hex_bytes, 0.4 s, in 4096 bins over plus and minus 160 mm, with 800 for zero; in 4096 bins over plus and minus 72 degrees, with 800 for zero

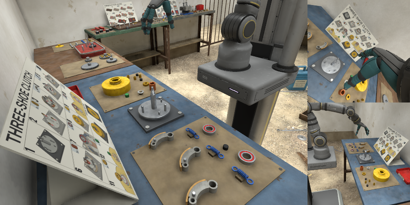R 10 116 631, 0 100 0, -86 0 -51, 81, tips 13 -10 103, 20 89 104, 5 89 105. Base. Camera 405, -4 54 84, 100 8 0

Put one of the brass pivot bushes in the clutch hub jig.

8087F4A128008008000008008008008008008008008008007FC8037FF
